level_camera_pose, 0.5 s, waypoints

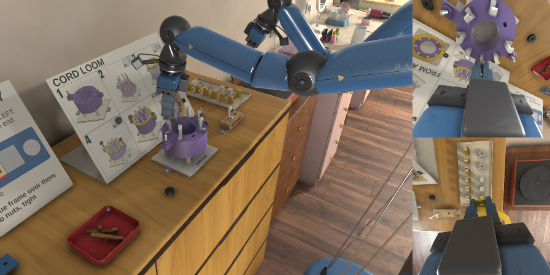R 142 482 1177, -40 90 17, 40 0 92, 23. L -98 500 830, -13 99 3, -18 0 -98, 7. Camera 1676, 1 58 82, 100 -2 0
R535620544460590517540500592023 L475625457487599503482500402007

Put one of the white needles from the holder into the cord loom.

R535620544460590517540500592010 L476628457487599503482500402000
